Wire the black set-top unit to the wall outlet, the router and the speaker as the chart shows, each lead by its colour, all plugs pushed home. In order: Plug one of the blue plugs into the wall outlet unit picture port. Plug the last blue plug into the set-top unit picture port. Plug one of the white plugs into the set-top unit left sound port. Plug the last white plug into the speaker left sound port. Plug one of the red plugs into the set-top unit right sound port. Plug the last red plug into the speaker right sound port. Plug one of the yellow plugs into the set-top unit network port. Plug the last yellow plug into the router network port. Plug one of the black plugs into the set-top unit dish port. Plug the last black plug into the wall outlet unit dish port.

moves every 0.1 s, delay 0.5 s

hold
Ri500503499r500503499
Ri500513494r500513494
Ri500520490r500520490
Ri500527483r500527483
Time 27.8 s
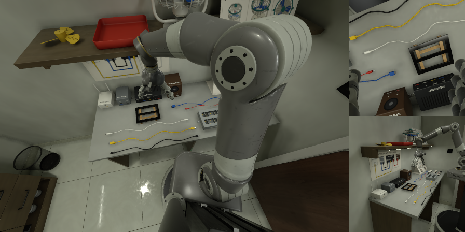C559 R473631367500600500402500518152t500408676i530590678m500590678r470590678e529527293

Ri500521485r500521485
Ri500513490r500513490
Ri500507494r500507494
hold
Rt500501500m500499500
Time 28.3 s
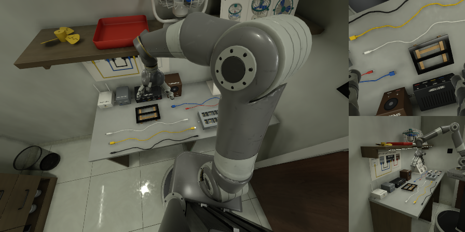C559 R473631367500600500402500518152t500407676i530611668m500590678r470611668e529527293

R506501496500498500500t500509500m500491500
R516503491500495501500t500512500i500502498m500488500r500502498
R528505484500491501500t500511499m500489499
R538508478500487501500t500509499m500490499
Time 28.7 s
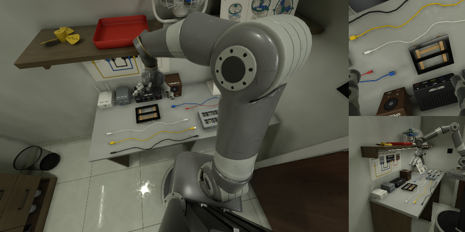C559 R473631367500600500402500518152t500407676i530623659m500590678r470623659e529527293

R543509475500485501500t500507500m500489500
R544509475500485501500t500507500m500488500
R537507479500488501500t500507500m500488500
R527505485499491501500t500507500m500488500
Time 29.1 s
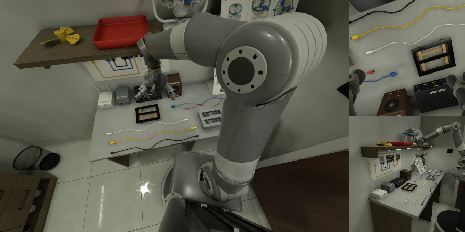C559 R480632363499600500400499510136t500419676i530622660m500578678r470622660e532525287

R516504491499494500500t500508500m500488500
Rt500508499m500488500
Rt500509499m500488496
Rt500509500m500488491
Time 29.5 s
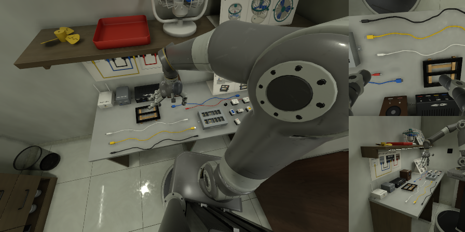C559 R498636353497600500401497488113t500427676i530622660m500563678r470622660e538521273

Rt500510500m500487484
Rt500510500m500488486 B500500502
Rt500510500m500489492 B500500510
Rt500512493m500490497 B500500520
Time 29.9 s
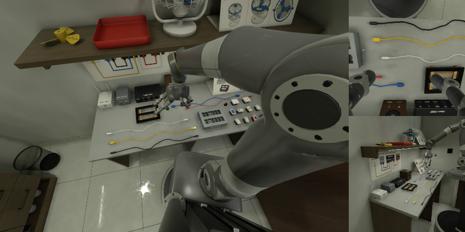C559 R502637350497600500402497483085t500438676i530622660m500546676r470622660e539521270

Rt500512488m500494499 B500500531
Rt500512485m500495500 B500500541
R499500499t500512488m500495500 B500500549
Rt500509493 B500500557
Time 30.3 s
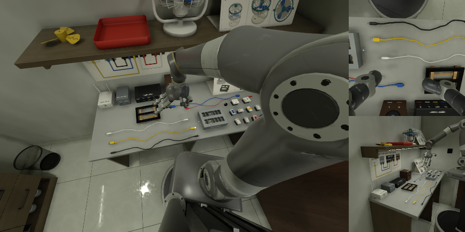C559 R502637350497600499402497483061t500447676i530622660m500531661r470622660e538521270

Rt500507497m500498500 B500500564
Rt500505500 B500500569
Rt500505500 B500500573
Rm500498499 B500500576
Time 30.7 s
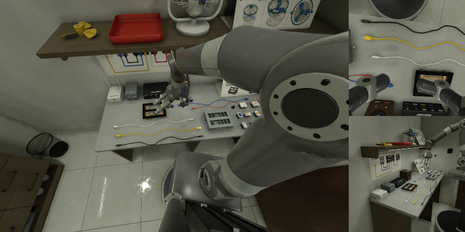C559 R502637350497600499402497483034t500466659i530622660m500523660r470622660e539521271

Rt500506498i500500499m500492496r500500499 B500500578
Rt500501500i500503497m500499500r500503497 B500500578
Rt500504499i500502498m500495498r500502498 B500500576
Rt500501501i500503497m500504502r500503497 B500500573
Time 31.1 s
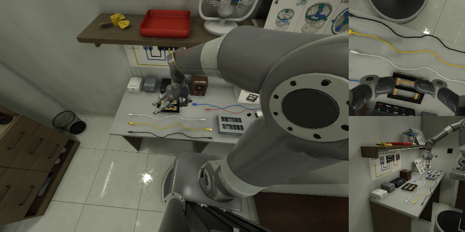C559 R502637350497600499402497483026t500472658i530622660m500522660r470622660e539521271

Ri500503497r500503497 B500500569
Ri500503497r500503497 B500500562
Ri500503497r500503497 B500500555
Ri500503497r500503497 B500500548
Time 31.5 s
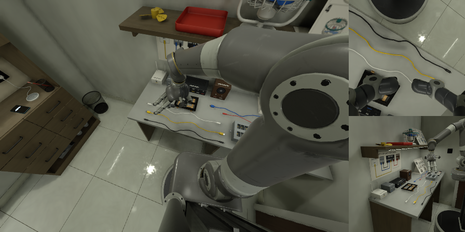C559 R502637350497600499402497483019t500475657i530619662m500518658r470619662e538521271

B500500539
Ri500505495r500505495 B500500529
Ri500506495r500506495 B500500519
B500500509
